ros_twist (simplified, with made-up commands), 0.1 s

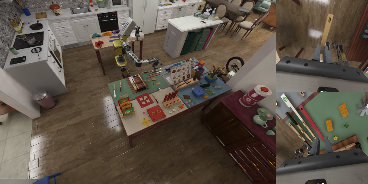R 397 -472 172, 0 0 -100, -21 -98 0, 16. L 349 271 283, 0 0 -100, 0 -100 0, 11. Base. Camera -301 -1668 1407, 21 56 -80, 95 -31 3

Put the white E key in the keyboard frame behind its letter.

right_twist: {linear: {x: 0.000, y: 0.000, z: 0.000}, angular: {x: 0.00, y: 0.00, z: 0.00}}
right_gripper: {position: 0.016}
left_twist: {linear: {x: 0.000, y: 0.000, z: 0.000}, angular: {x: 0.00, y: 0.00, z: 0.00}}
left_gripper: {position: 0.000}
cmd_vel: {linear: {x: 0.310, y: 0.003}, angular: {z: 0.11}}
